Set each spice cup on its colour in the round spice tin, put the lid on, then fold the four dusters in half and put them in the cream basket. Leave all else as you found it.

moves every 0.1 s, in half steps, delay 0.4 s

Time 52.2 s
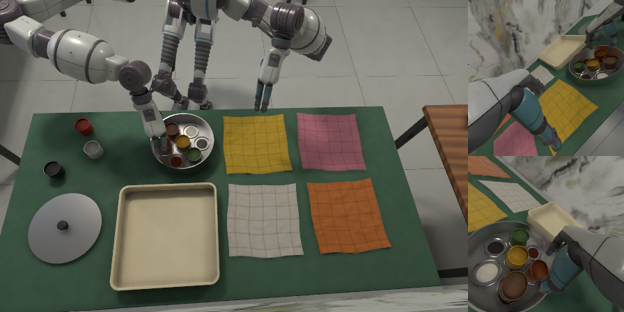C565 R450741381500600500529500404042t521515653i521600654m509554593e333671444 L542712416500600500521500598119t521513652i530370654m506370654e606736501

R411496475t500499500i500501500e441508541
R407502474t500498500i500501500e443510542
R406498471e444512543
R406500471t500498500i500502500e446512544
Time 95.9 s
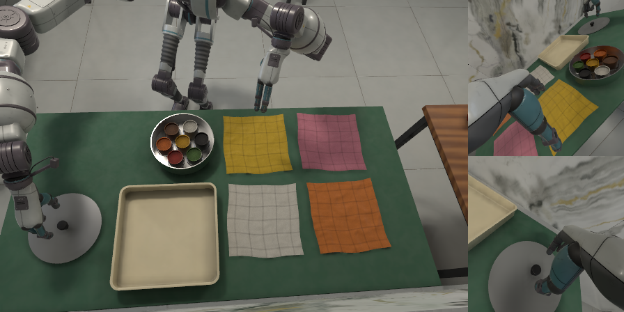C565 R372743305500600500505500400048t521511653i522605654m509554593e337679440 L542712416500600500521500598119t521513652i530370654m506370654e605735501

Rt500485501i505515501m498515539
Rt500480500i507520499m497551556
Rt500482498i506513499m498565546
Ri504509498m499553521
Rm500528502
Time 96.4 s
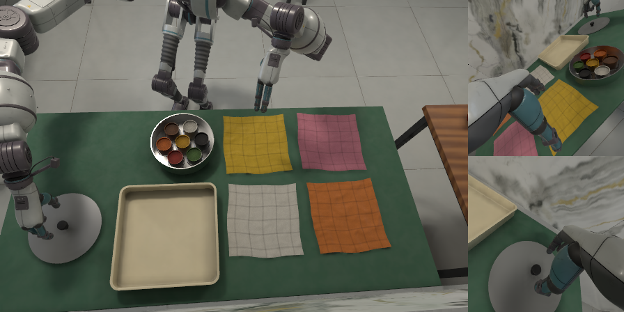C565 R372743305500600500505500400054t521508654i523610655m508554602e337679440 L542712416500600500521500598119t521513652i530370654m506370654e605735501

Rm500515499
hold
Ri500501500
Ri500500501m500501500
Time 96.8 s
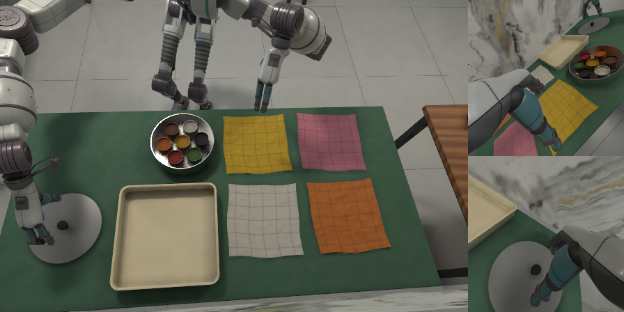C565 R372743305500600500505500400116t521487652i530628654m506618655e337679440 L542712416500600500521500598119t521513652i530370654m506370654e605735501

R500504500
R501508498t500503501i500496501m500497500
R501512498
R501516498t500504501i500494501m500497500
R500518500t500505500m500495500
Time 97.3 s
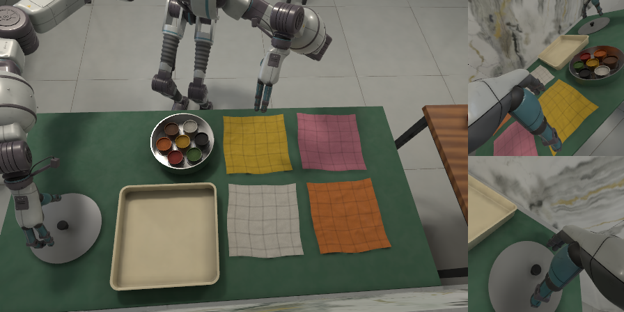C565 R372743305500600500505500400119t521487652i530630653m506630654e337679440 L542712416500600500521500598119t521513652i530370654m506370654e605735501

R500520500t500505500i500494500m500495500
R501520498t500505500i500496500m500495500
R501520498t500506500i500496500m500495500
R501520498t500506500i500495500m500495500
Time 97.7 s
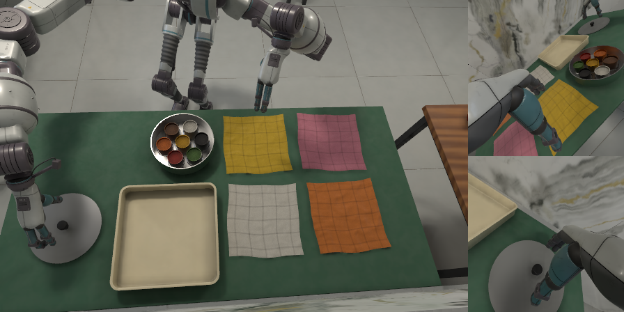C565 R372745305500600500505500400116t521490653i530625654m506627654e338681440 L542712416500600500521500598119t521513652i530370654m506370654e605735501

R500522497t500505500m500493500
R500522497500500497500t500505500i500495500
R501520498t500506500i500495500m500493500
R500520500500500500500i500495500m500495500
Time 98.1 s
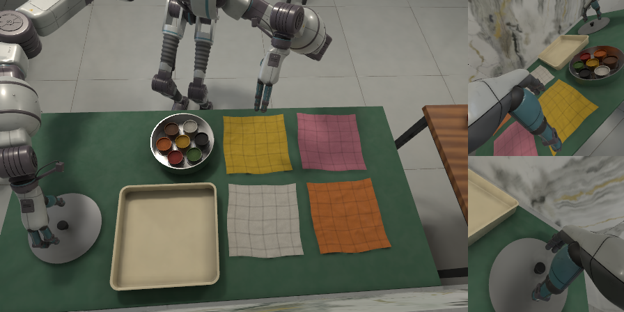C565 R372749305500600500505500400103t521497653i530619655m506621654e338683440 L542712416500600500521500598119t521513652i530370654m506370654e605735501

R501520498t500505500i500495500m500495500
R501518498t500505500i500495500m500495500e505504496
R503514500t500505500i500495500m500495500e503500500
R500508500t500505500i500495500m500495500
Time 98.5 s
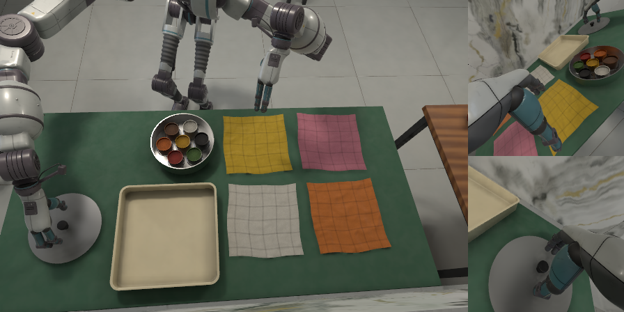C565 R373754304501600500505500400089t521503653i530612655m506613654e338686439 L542712416500600500521500598119t521513652i530370654m506370654e605735501

Rt500501500i500499500m500499500
Rt500504500i500497500m500499500
Rt500501500i500499500m500499500
R500500500t500502500i500498500
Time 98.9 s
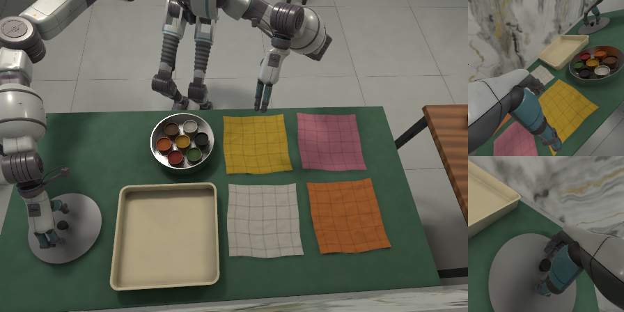C565 R373758304500600500505500400077t521509653i530606655m506607654e339687439 L542712416500600500521500598119t521513652i530370654m506370654e605735501

Rt500506500i500496500m500497500
Rt500503500i500497500m500497500
Rt500504500i500495500m500495500
Rt500504500i500495500m500495500
Ri500495500m500495500
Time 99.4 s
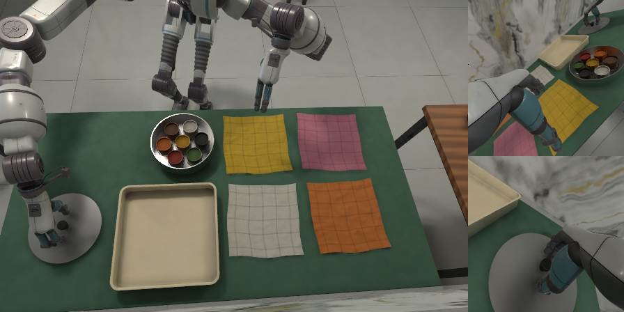C565 R373758304500600500505500400070t522513653i530603655m506604654e339688439 L542712416500600500521500598119t521513652i530370654m506370654e605735501

Rt500504500i500495500m500495500
Rt500503500i500495500m500495500
Rt500503500i500495500m500495500
Rt500504500i500495500m500495500
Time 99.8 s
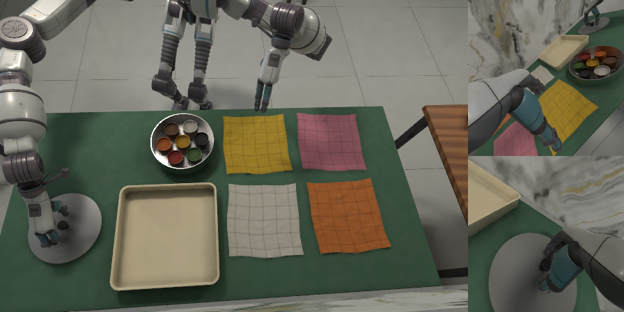C565 R373758304500600500505500400059t522519653i530596655m506598654e339688439 L542712416500600500521500598119t521513652i530370654m506370654e605735501

Rt500504500i500495500m500495500
Rt500504500i500495500m500495500
Rt500504500i500495500m500495500
Rt500504500i500495500m500495500
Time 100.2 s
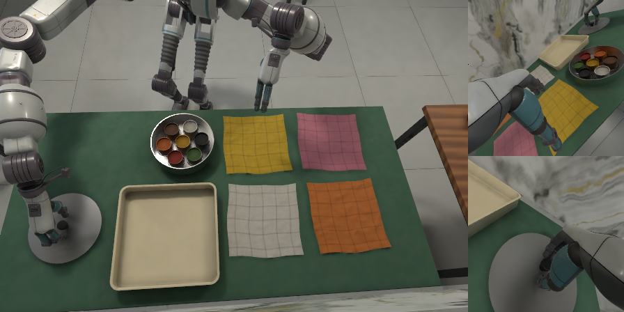C565 R373758304500600500505500400049t522522653i529590655m506592654e339688439 L542712416500600500521500598119t521513652i530370654m506370654e605735501

Rt500504500i500495500m500495500
Rt500504500i500495500m500495500
Rt499504500i500495500m500495500
Rt499505500i500499500m500495500
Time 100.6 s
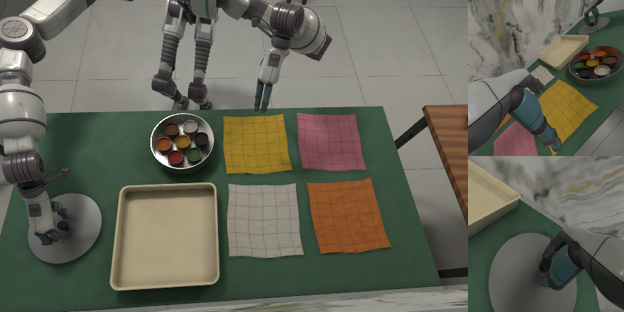C565 R373758304500600500505500400038t522527653i529584655m506586654e339688439 L542712416500600500521500598119t521513652i530370654m506370654e605735501

Rt500505500m500495500
Rt500500499m500495500
Rt500499500m500495500
Rt500507499i500495499m500499499
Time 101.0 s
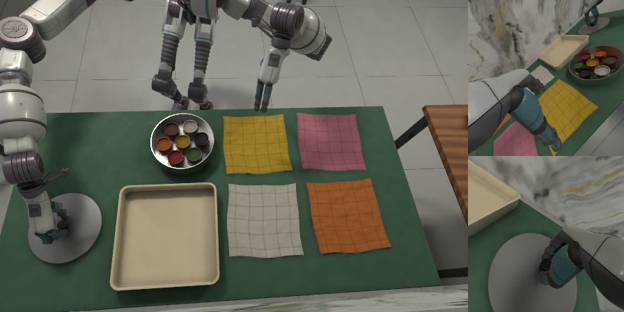C565 R373758304500600500505500400028t521531653i529580655m506580654e339688439 L542712416500600500521500598119t521513652i530370654m506370654e605735501

Rt501519496i500488497m500497498
Rt502524494i500486496m500495497
Rt502521494
Ri500485495m500493497
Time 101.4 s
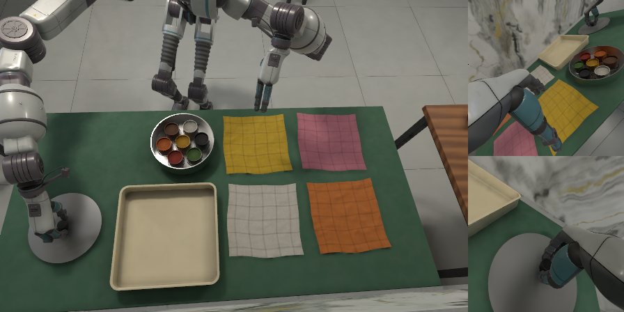C565 R373758304500600500505500400026t521532653i529580655m506575655e339688439 L542712416500600500521500598119t521513652i530370654m506370654e605735501

Ri499484495
hold
hold
hold
